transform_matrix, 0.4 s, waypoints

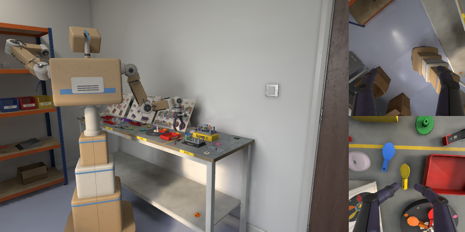R 62 -647 49, 0 0 -100, -49 87 0, 31, tips 0 -24 146, 0 23 147. L 335 350 380, 0 0 -100, 0 -100 0, 126, tips 0 75 146, 0 -74 147. Base. Camera -1648 -141 501, 95 -26 -19, -27 -96 -1
right matrix: -0.870 -0.493 0.002 0.062 -0.493 0.870 0.000 -0.647 -0.002 -0.001 -1.000 0.049; gripper: 0.031; thumb: 0.000 -0.024 0.146; index: 0.000 0.023 0.147
left matrix: 1.000 0.000 -0.002 0.335 0.000 -1.000 0.001 0.350 -0.002 -0.001 -1.000 0.380; gripper: 0.126; thumb: 0.000 0.075 0.146; index: 0.000 -0.074 0.147
base: 0.000 0.000 0.000

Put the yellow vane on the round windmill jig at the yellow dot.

right matrix: -0.870 -0.493 0.001 0.061 -0.493 0.870 -0.001 -0.647 0.000 -0.001 -1.000 0.016; index: 0.000 0.024 0.147
left matrix: 1.000 0.000 -0.003 0.335 0.000 -1.000 0.001 0.350 -0.003 -0.001 -1.000 0.380
